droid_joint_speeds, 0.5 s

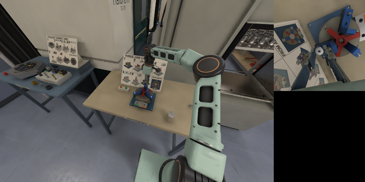R joints 7 61 65 70 126 -79 150, 587 253 134, 1 1 -100, -99 13 0, 25. Torso joints 373. Base. Head 17 47. Camera -4 159 660, 66 20 -73, 30 -95 0

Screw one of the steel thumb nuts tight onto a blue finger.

[0.04, 0.12, 0.25, -0.05, -0.21, -0.18, -1.47, 0.71, 0.001, 0.000, 0.000, 0.000, 0.00, 0.00]
